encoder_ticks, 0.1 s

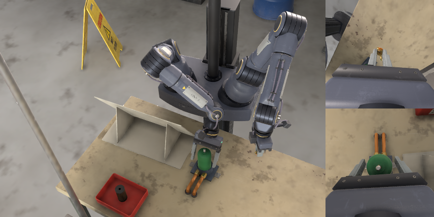R joints -29 64 26 102 -93 59 -60, 431 111 911, 52 -4 -85, -7 -100 0, 87. L joints 8 12 -5 113 -23 53 119, 381 323 1014, 0 0 -100, 88 47 0, 15. Torso joints 569. Base. Camera 1262 408 2247, -58 -32 -75, -39 92 -9
1716,2775,2344,3214,995,2715,1368,87,2141,2185,1988,3330,1783,2648,3397,15,569,0,0,2048

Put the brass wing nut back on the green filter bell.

1712,2760,2352,3223,1009,2722,1364,87,2140,2184,1988,3331,1783,2648,3397,0,569,0,0,2048
